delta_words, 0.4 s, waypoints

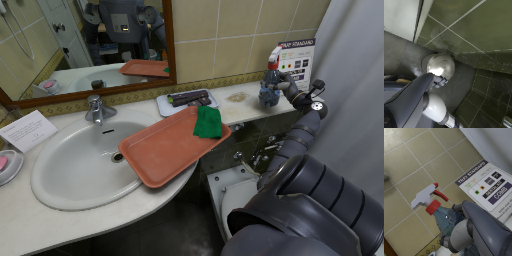R 307 322 647, -87 6 49, 45 -28 85, 35, tips 17 21 123, 21 74 124, 3 67 126, -13 72 121, -29 79 109. L -321 802 -101, 3 20 98, 48 -86 16, 96, tips 15 12 123, 21 -106 124, 4 -106 125, -13 -107 122, -28 -104 102. Base. Head -44 43. Camera 1285, 0 68 73, 100 0 0

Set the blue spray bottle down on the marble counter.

R left 7 down 18 away 6 ccw 1 tipleft 9 close 15t500530492i499486498m501488495r500497499l502496500 L right 0 B500500500 E501500
